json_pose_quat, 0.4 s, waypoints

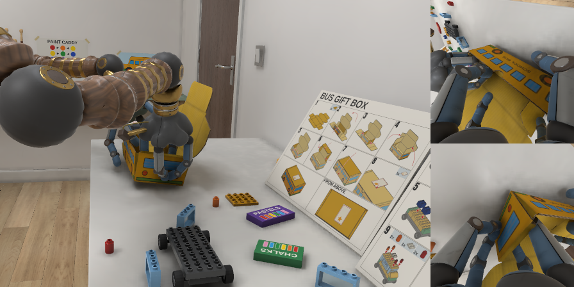R 653 -194 40, 17 27 -95, 66 68 31, 9, tips 0 -14 176, 16 5 173, 0 15 174, -13 -8 174. L 642 -64 86, 10 -71 -70, -66 48 -58, 120, tips 0 93 179, 43 0 179, 0 -46 179, -142 1 159. Base. Camera 191 -1131 371, 53 82 -23, 84 -53 6
{"right": {"position": [0.653, -0.194, 0.040], "rotation": [0.030, 0.367, 0.916, 0.158], "gripper": 0.009, "thumb": [0.000, -0.014, 0.176], "index": [0.016, 0.005, 0.173], "middle": [0.000, 0.015, 0.174], "ring": [-0.013, -0.008, 0.174]}, "left": {"position": [0.642, -0.064, 0.086], "rotation": [0.091, 0.345, -0.855, 0.377], "gripper": 0.120, "thumb": [0.000, 0.093, 0.179], "index": [0.043, 0.000, 0.179], "middle": [0.000, -0.046, 0.179], "ring": [-0.142, 0.001, 0.159]}, "base": [0.000, 0.000, 0.000]}

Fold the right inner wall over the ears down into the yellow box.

{"right": {"position": [0.653, -0.192, 0.041], "rotation": [0.029, 0.358, 0.917, 0.172], "gripper": 0.000, "thumb": [0.000, 0.004, 0.165], "index": [0.004, -0.010, 0.166], "middle": [-0.007, -0.004, 0.161], "ring": [0.011, 0.002, 0.157]}, "left": {"position": [0.641, -0.066, 0.085], "rotation": [0.101, 0.339, -0.855, 0.380], "gripper": 0.113, "index": [0.035, 0.000, 0.179], "middle": [0.000, -0.039, 0.179], "ring": [-0.138, 0.000, 0.162]}}
